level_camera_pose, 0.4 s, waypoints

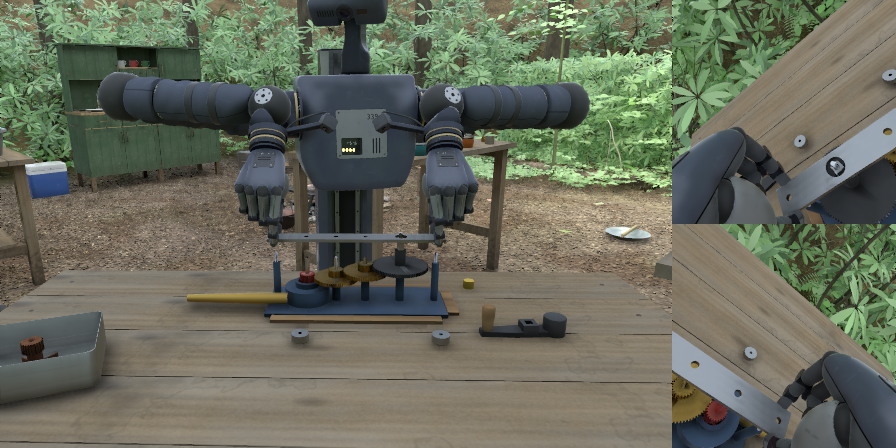R -102 238 783, 0 100 0, -3 0 -100, 14, tips 15 27 124, 16 66 125, 6 45 63, -10 42 56, -22 42 51. L 159 238 773, 0 100 1, 4 -1 100, 14, tips 15 -26 124, 15 -66 125, 6 -45 63, -10 -42 56, -22 -41 51. Base. Camera 360, 0 27 96, 100 1 0
R475559446500600500497500400014t500500500i500500500m500500500r500500500l500500500 L540559443500600501504499600014t500500500i500500500m500500500r500500500l500500500 B500500500

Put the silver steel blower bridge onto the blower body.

R475562446500600500497500400000t501515496i502484496 L540562443500600501504499600000t501486496i502515496l501500501
